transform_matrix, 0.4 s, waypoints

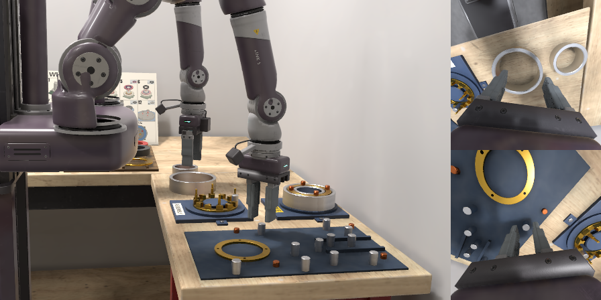R 400 -163 50, 1 0 -100, -71 71 0, 30. L 309 236 80, 0 0 -100, 41 91 0, 73. Base. Camera 108 -1194 390, 20 96 -19, 98 -19 4
right matrix: -0.706 -0.708 0.006 0.400 -0.708 0.706 0.001 -0.163 -0.005 -0.003 -1.000 0.050; gripper: 0.030
left matrix: -0.913 0.408 -0.002 0.309 0.408 0.913 -0.002 0.236 0.001 -0.003 -1.000 0.080; gripper: 0.073
base: 0.000 0.000 0.000

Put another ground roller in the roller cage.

right matrix: -0.705 -0.709 0.006 0.400 -0.709 0.705 -0.001 -0.163 -0.004 -0.005 -1.000 0.028
left matrix: -0.913 0.408 -0.002 0.309 0.408 0.913 -0.003 0.236 0.001 -0.004 -1.000 0.080
